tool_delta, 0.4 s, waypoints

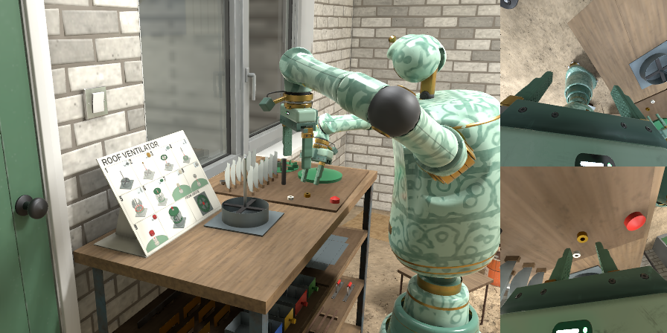R 218 553 1714, -26 91 -32, 78 -1 -63, 44. L 109 307 1132, 0 100 0, -28 0 96, 110. Base. Camera 621, 0 28 96, 100 0 0

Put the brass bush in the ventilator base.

R495499529501467499500 L500500500 B500500500
